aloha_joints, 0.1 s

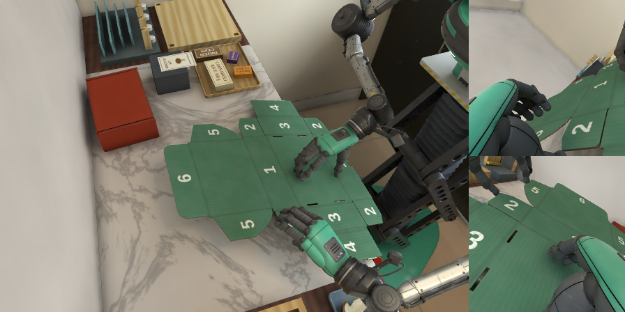R joints 36 28 -80 109 -18 -69 91, 421 41 23, 33 20 -92, 94 2 34, 96, tips 15 -12 123, 21 106 124, 4 107 125, -13 107 122, -28 104 102. L joints 32 31 -23 54 130 -66 -109, 571 188 80, 40 -65 -64, -16 64 -75, 57, tips 15 -11 124, 21 -83 125, 4 -83 125, -12 -84 122, -27 -85 109. Torso joints 357. Base. Camera 795 482 779, -18 -59 -79, -96 29 0
[0.567, 0.542, -0.409, 0.948, 2.263, -1.159, -1.907, 0.59, 0.015, -0.011, 0.124, 0.021, -0.083, 0.125, 0.004, -0.083, 0.125, -0.012, -0.084, 0.122, -0.027, -0.085, 0.109, 0.623, 0.483, -1.401, 1.906, -0.309, -1.207, 1.582, 1.00, 0.015, -0.012, 0.123, 0.021, 0.106, 0.124, 0.004, 0.107, 0.125, -0.013, 0.107, 0.122, -0.028, 0.104, 0.102, 0.357, 0.000, 0.000, 0.000]

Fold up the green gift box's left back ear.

[0.574, 0.539, -0.411, 0.937, 2.262, -1.162, -1.908, 0.59, 0.015, -0.011, 0.124, 0.021, -0.083, 0.125, 0.004, -0.083, 0.125, -0.012, -0.084, 0.122, -0.027, -0.085, 0.109, 0.587, 0.484, -1.436, 1.880, -0.479, -1.188, 1.652, 1.00, 0.015, -0.012, 0.123, 0.021, 0.106, 0.124, 0.004, 0.107, 0.126, -0.013, 0.107, 0.122, -0.028, 0.104, 0.102, 0.356, 0.000, 0.000, 0.000]
